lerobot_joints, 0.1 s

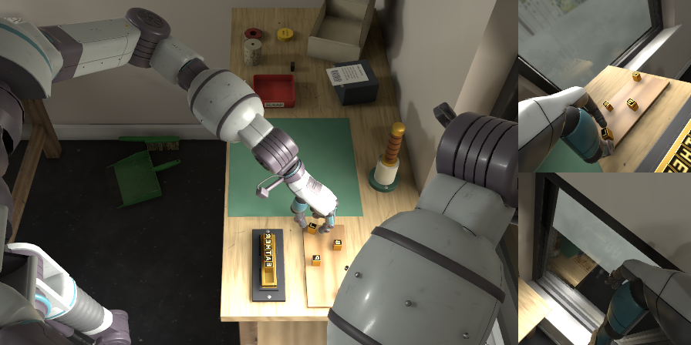R joints 97 48 -60 94 -114 92 -141, 756 -276 590, 0 0 -100, 100 0 0, 119, tips 21 -14 152, 30 130 154, 6 130 155. L joints 56 49 -76 105 39 -49 37, 625 133 41, -1 0 -100, -88 48 1, 15, tips 22 -33 153, 23 -84 155, 9 -54 92. Torso joints 566. Base. Camera 344 -610 1244, 12 61 -78, 98 -18 1
{"right_j1.pos": 97.0, "right_j2.pos": 48.3, "right_j3.pos": -60.4, "right_j4.pos": 93.6, "right_j5.pos": -113.7, "right_j6.pos": 91.6, "right_j7.pos": -141.5, "right_grip.pos": 100, "right_thumb_x.pos": 21.3, "right_thumb_y.pos": -13.6, "right_thumb_z.pos": 151.9, "right_index_x.pos": 30.0, "right_index_y.pos": 129.6, "right_index_z.pos": 153.6, "right_middle_x.pos": 5.7, "right_middle_y.pos": 130.3, "right_middle_z.pos": 154.5, "left_j1.pos": 55.6, "left_j2.pos": 48.6, "left_j3.pos": -75.5, "left_j4.pos": 105.1, "left_j5.pos": 38.5, "left_j6.pos": -48.6, "left_j7.pos": 37.0, "left_grip.pos": 13, "left_thumb_x.pos": 21.7, "left_thumb_y.pos": -33.0, "left_thumb_z.pos": 152.9, "left_index_x.pos": 23.1, "left_index_y.pos": -83.5, "left_index_z.pos": 155.1, "left_middle_x.pos": 8.8, "left_middle_y.pos": -54.0, "left_middle_z.pos": 92.3, "t1.pos": 566.4, "forward.pos": 0.0, "left.pos": 0.0, "turn_left.pos": 0.0}

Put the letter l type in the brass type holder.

{"right_j1.pos": 97.0, "right_j2.pos": 48.3, "right_j3.pos": -60.4, "right_j4.pos": 93.6, "right_j5.pos": -113.7, "right_j6.pos": 91.6, "right_j7.pos": -141.5, "right_grip.pos": 100, "right_thumb_x.pos": 21.2, "right_thumb_y.pos": -13.5, "right_thumb_z.pos": 151.9, "right_index_x.pos": 30.0, "right_index_y.pos": 129.5, "right_index_z.pos": 153.6, "right_middle_x.pos": 5.7, "right_middle_y.pos": 130.2, "right_middle_z.pos": 154.5, "left_j1.pos": 55.6, "left_j2.pos": 48.5, "left_j3.pos": -75.5, "left_j4.pos": 105.0, "left_j5.pos": 38.4, "left_j6.pos": -48.5, "left_j7.pos": 37.0, "left_grip.pos": 13, "left_thumb_x.pos": 22.1, "left_thumb_y.pos": -32.7, "left_thumb_z.pos": 152.9, "left_index_x.pos": 23.1, "left_index_y.pos": -81.9, "left_index_z.pos": 155.0, "left_middle_x.pos": 8.8, "left_middle_y.pos": -54.0, "left_middle_z.pos": 92.5, "t1.pos": 566.4, "forward.pos": 0.0, "left.pos": 0.0, "turn_left.pos": 0.0}
